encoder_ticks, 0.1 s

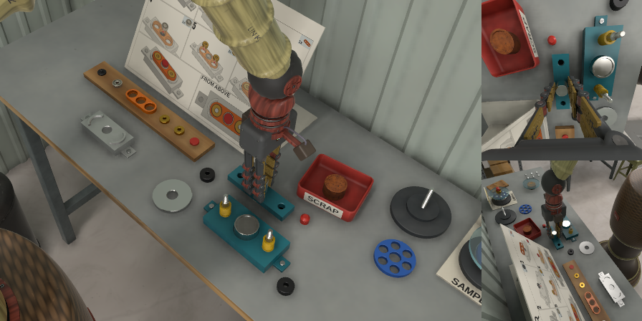R joints -8 23 39 88 1 29 -96, 576 84 44, 1 1 -100, -97 -24 -1, 29. Torso joints 260. Camera 176 -401 867, 37 52 -77, 84 -54 4
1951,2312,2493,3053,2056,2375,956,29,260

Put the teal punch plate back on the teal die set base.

1951,2312,2492,3053,2056,2375,956,14,260
